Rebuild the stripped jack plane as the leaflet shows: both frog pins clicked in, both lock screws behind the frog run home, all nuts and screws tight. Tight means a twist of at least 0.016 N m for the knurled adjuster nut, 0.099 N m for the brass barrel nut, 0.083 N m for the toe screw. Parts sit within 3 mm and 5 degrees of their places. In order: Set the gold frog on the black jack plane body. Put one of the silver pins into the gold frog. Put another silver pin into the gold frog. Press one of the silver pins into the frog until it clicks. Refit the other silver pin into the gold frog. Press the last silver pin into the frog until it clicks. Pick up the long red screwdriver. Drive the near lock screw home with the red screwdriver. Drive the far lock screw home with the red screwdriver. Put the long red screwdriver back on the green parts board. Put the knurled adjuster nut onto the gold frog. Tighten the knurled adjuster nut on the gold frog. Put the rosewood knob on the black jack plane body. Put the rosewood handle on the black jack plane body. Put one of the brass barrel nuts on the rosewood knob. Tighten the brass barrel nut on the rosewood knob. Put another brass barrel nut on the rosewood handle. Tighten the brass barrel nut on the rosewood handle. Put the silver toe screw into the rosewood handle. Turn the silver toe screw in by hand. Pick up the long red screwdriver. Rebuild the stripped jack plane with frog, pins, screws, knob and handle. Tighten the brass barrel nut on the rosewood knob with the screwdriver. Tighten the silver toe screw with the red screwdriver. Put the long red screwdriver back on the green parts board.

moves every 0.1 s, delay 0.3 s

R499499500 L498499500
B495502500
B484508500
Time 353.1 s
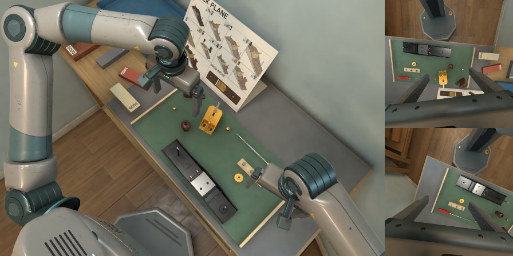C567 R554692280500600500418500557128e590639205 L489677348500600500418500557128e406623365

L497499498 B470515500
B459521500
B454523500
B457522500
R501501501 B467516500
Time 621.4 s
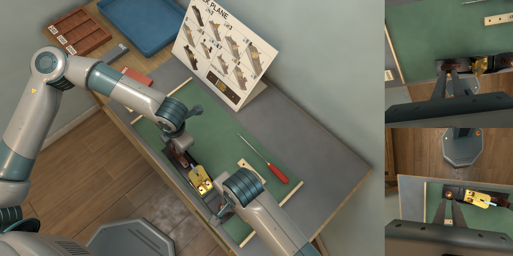C567 R528716280500600500437500578017e572657208 L487725329500600500566500425017e408652360

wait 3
L501500505
L502500509
L495500503
L487500492
L487499487
L495499488
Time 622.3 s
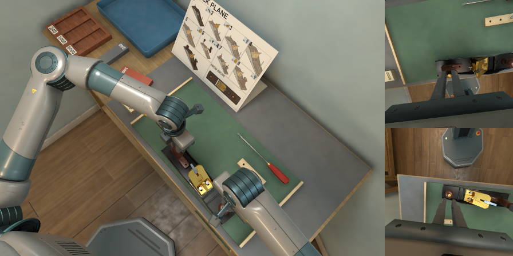C567 R528716280500600500437500578017e572657208 L487725330500600500566500425017e408653360

L507499499
L516499509
L512500514
L502499512
L489499501
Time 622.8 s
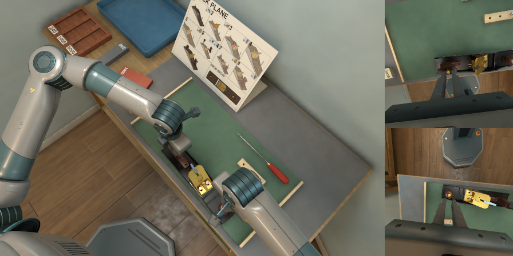C567 R527716280500600500437500578017e572657208 L485725327500600500566500425017e407652360

L481498490
L485499485
L494499488
L507499499
L516499509e513501495
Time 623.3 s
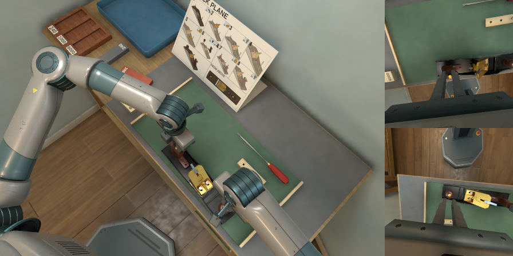C567 R528716280500600500437500578017e572657208 L487726330500600500566500425018e407653360

L512499514
L502499511
L489499501
L481499490
L485499485
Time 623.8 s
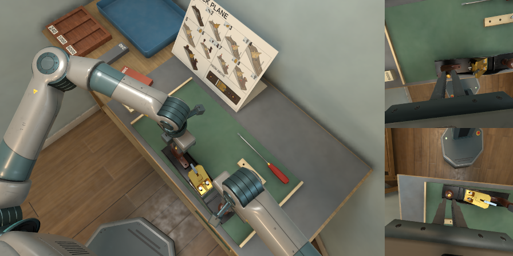C567 R528716280500600500437500578017e572658208 L488726330499600500566500425017e409653359

L494499488
L508499499
L516500509
L512500514
L502500511
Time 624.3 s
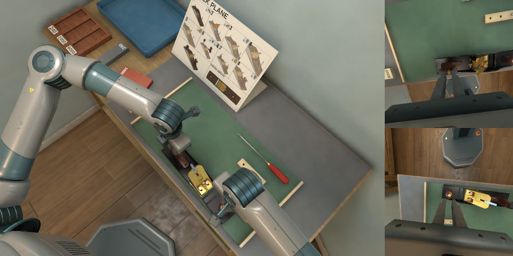C567 R528716279500600500437500578017e572657208 L485725327500600500566500425017e406652360

L489499501
L481498490
L485498485
L494499488
L508499499
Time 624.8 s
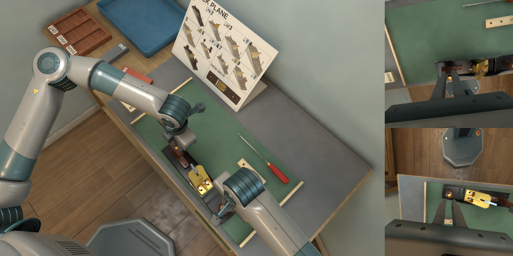C567 R528716280500600500437500578017e572658208 L488726331500600500566500425018e408653360

L516500508
L509500509
L499499503
L494499498
L494498498
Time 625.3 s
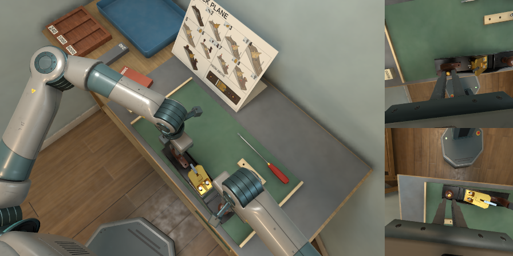C567 R528716280500600500437500578017e572657208 L487725328500600500566500425018e408652359

L496499499
hold
hold
hold
hold
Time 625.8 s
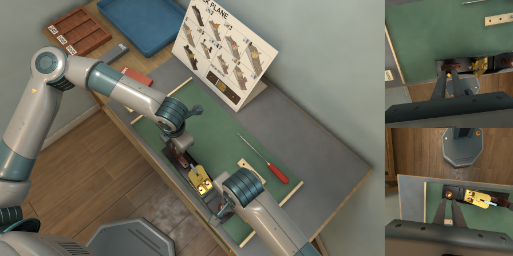C567 R528716279500600500437500578017e572657208 L487725329500600500566500425017e408653360

L501499505
L502498508
L495499502
L487499492
L487499487
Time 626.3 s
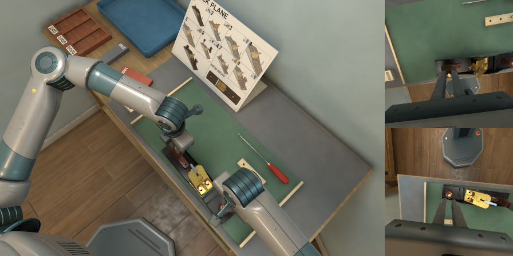C567 R528716280500600500437500578017e572658208 L487725330500600500566500425017e407653360

L495499488
L507498498
L516499508
L509499509
L499500503
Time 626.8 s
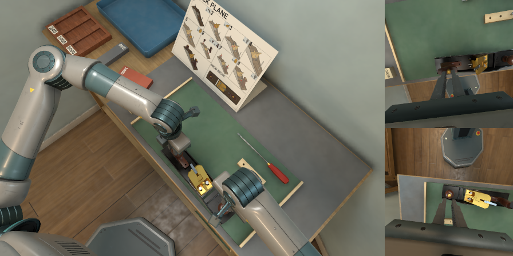C567 R527716280500600500437500578017e572657208 L485725327500600500566500425017e406652360

L493499498
hold
hold
hold
hold
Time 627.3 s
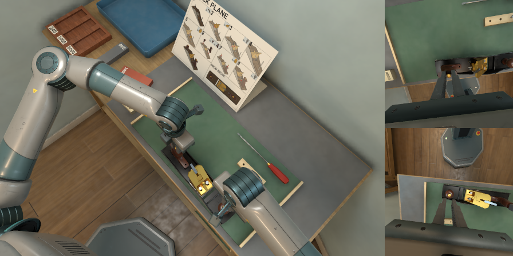C567 R528716280500600500437500578017e572658208 L487725329500600500566500425017e408653360

hold
L501499505
L502499509
L495500503e496499501
L487500492
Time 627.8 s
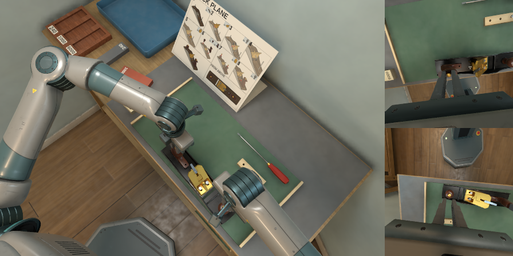C567 R528716280500600500437500578017e572658208 L487725329500600500566500425017e408653360

L487499487
L494499488
L507499499
L515499508
L509500509
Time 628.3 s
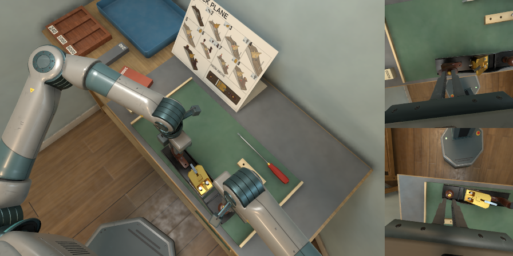C567 R528716280500600500437500578017e572658208 L485725328500600500566500425017e406652360

L499500503
L493499498
L493499498
hold
hold
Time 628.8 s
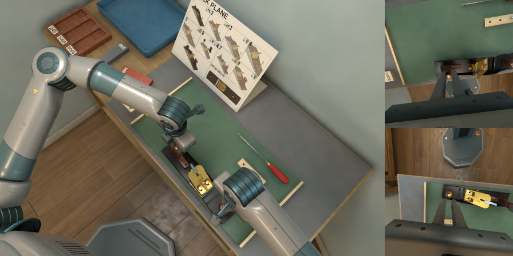C567 R528716280500600500437500578017e572658208 L487726329500600500566500425017e408652359

hold
hold
R504501504500509500500 L497488500
R510504508500519500500 L493478503
R519508515500533500500 L480471513
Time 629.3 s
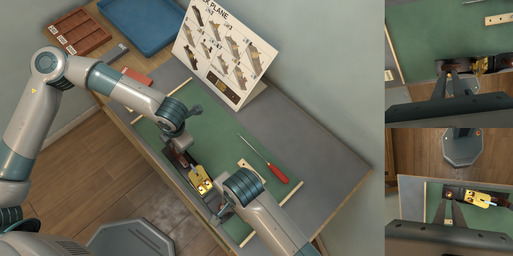C567 R528716280500600500437500578017e572658208 L487726329500600500566500425017e407652360

R525511520500543500503 L466473523
R529512523500549499500e500502508 L452482532
R531513524501552499500e499501509 L446490536
R532513524501553499500e499501509 L443496538
R532513524501553499500e499503511 L443498538
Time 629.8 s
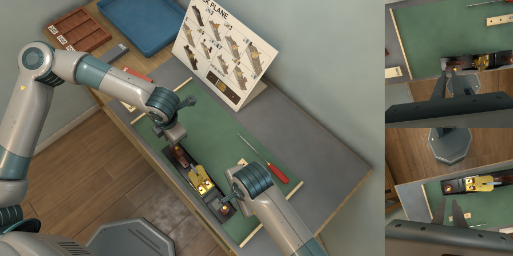C567 R535719285499600500470500596020e572659209 L480717334500600500566500425017e401649361

R532513524501553499500e499504513 L447499535
R532513524501553499503e498504516 L453499531
R532513524501554499500e498504517 L464499523
R532513524501553500500e497503519 L475499515
R529514521501548500500e498505517 L487499508
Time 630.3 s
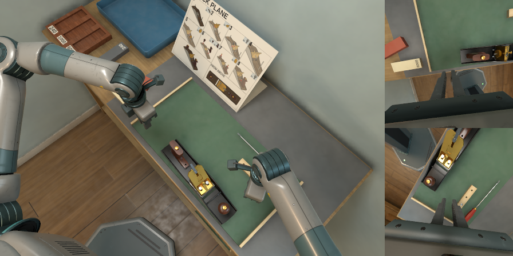C567 R548725295500600500545500589020e572660213 L457716349501600500566499425017e376651366

R524515517501541500500
R516515511501527499500
R509514505
R503509502
hold
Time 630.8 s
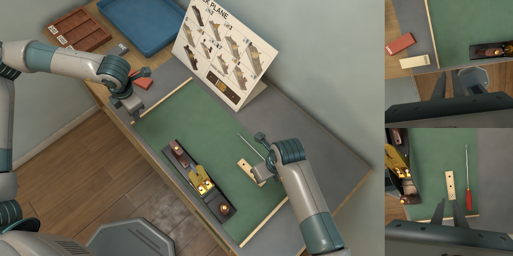C567 R560731304499600500592501540023e571661219 L449716355500600500566500425017e365653367

hold
R499500499500500500500
hold
hold
hold
hold
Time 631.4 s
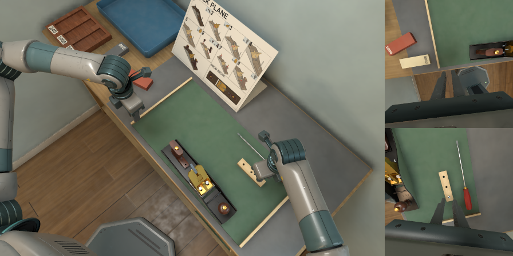C567 R562734305500600500594500533023e571663220 L449716355500600500566500425017e365652367

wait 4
R499512499
R500525499
R500535499
R500533499
R499523499
hold
L498499499
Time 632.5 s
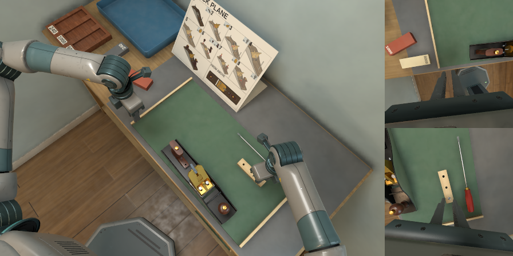C567 R562741305500600500594500533023e572666220 L449716355500600500566500425017e365652367

hold
R499499499500500500477
hold
hold
hold
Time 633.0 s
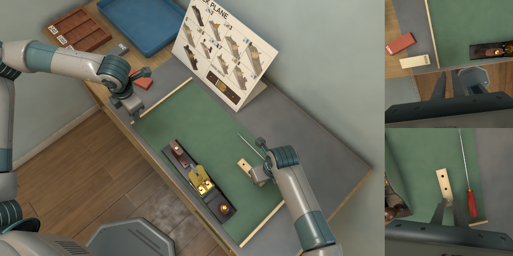C567 R562747305500600500594500533023e572669221 L449716355500600500566500425017e365652367

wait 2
R499495500
R499490500
R497476500
R492464500500499500500e496481503
R476458503500496500500
R458459506500493500500
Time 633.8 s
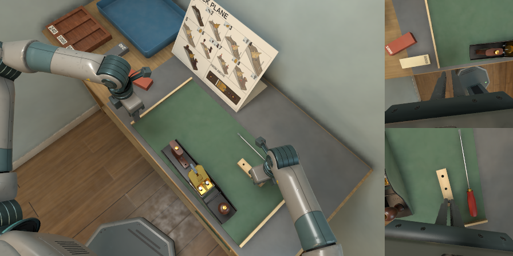C567 R562746305500600500594500533009e572669221 L449716355500600500566500425017e365652367

R444462509500491500500
R439464510499490500500
R437465510499490500500
R436467510499490500500e483476530
R435470510500490500500e481476531
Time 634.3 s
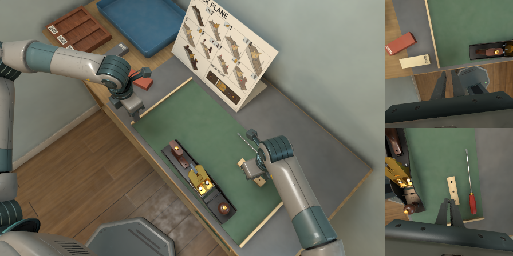C567 R551731307500600501592500539009e570660223 L449716355500600500566500425017e365652367

R434474510500490501500
R432481511500490501500
R431488511500490501500
R435494510500490500500
R443498509500491500500
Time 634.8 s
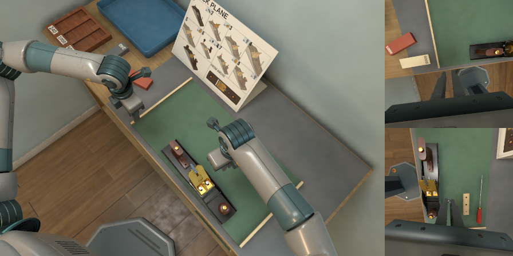C567 R525718311501600500586499552009e563650235 L449716355500600500566500425017e365653367

R459504505500494501500e484497525
R476509503
R490508500
hold
hold
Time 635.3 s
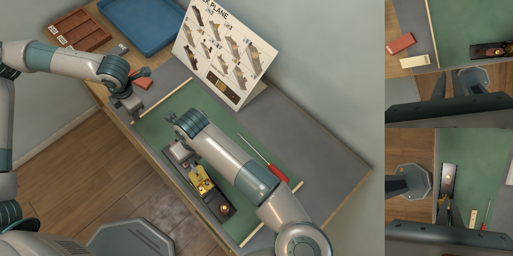C567 R500716316501600500578499563009e553646250 L449716355500600500566500425017e365653367

hold
hold
hold
hold
R501500498
hold
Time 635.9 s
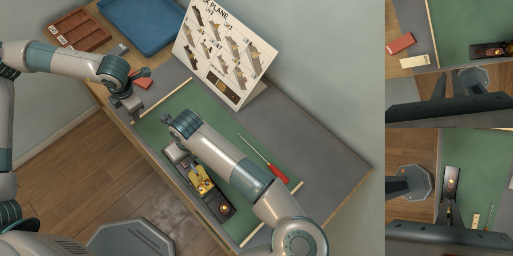C567 R497718316500600500578500563009e552647252 L449716355500600500566500425017e365653367

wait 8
R497502502
R495506504
R492515507
R492523508
R494532506
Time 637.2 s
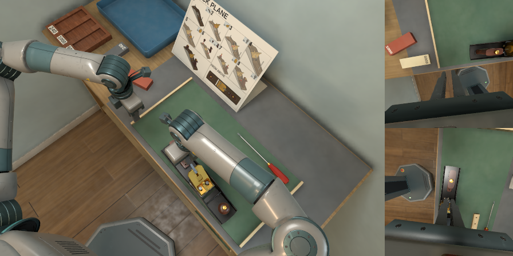C567 R497718316500600500578500563009e553647252 L449716355500600500566500425017e365653367

R497538503501500500500
R499541500
R499541499
R500533499
R500523499
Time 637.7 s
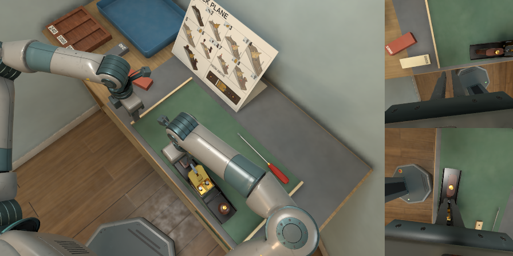C567 R495728319500600499578500563009e551652257 L449716355500600500566500425017e365653367

R500513499e499505503
R500507499e499503502
R499503499
hold
hold
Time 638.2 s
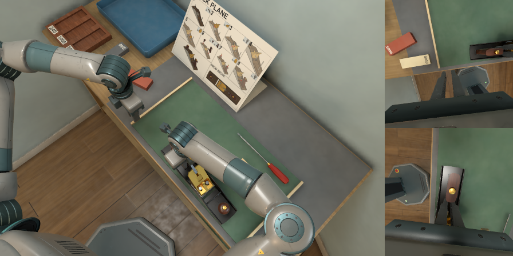C567 R495742319500600500578500563009e553660258 L449716355500600500566500425017e365653367

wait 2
R500501499
R500503499
R500504498
R500504498
R500504498
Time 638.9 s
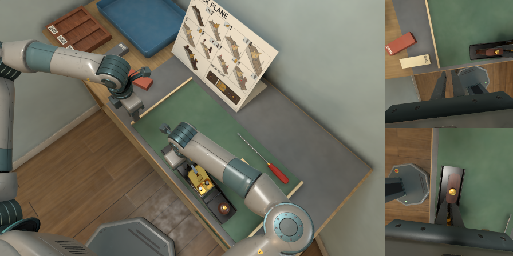C567 R494743319500600500578500563009e552660259 L449716355500600500566500425017e365653367

R500505499
R500505499
R500504499
R500503499
R500499499
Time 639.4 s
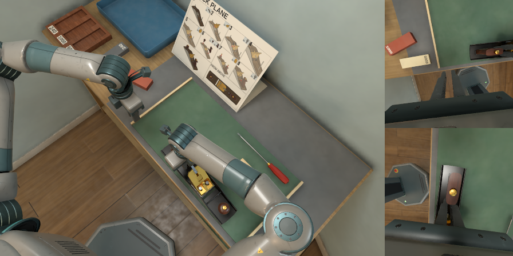C567 R495745319500600500578500563009e553661259 L449716355500600500566500425017e365653367

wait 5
R500499498500509500500
R500499498500519500500
R500499498500527500500
R499499498500528500500
R500499498500520499500
